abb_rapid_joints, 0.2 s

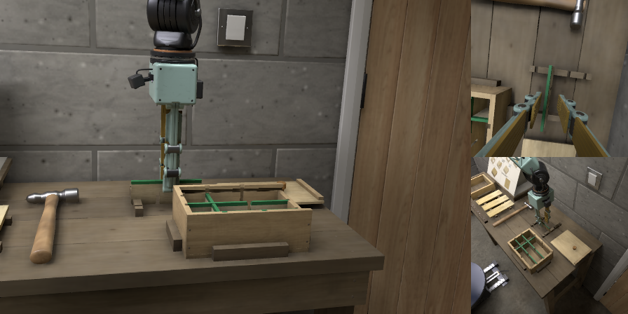R joints 28 47 98 0 34 -118, 748 -379 63, 0 0 -100, 100 0 0, 39. Torso joints 148. Camera -332 -217 389, 93 -26 -25, -26 -97 6
MoveAbsJ [27.9,47.2,98.4,0.3,34.2,-118.0], vmax, fine, tool0;
g_MoveTo 39.0;
Set_torso [147.7];

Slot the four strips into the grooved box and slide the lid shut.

g_MoveTo 0.0;
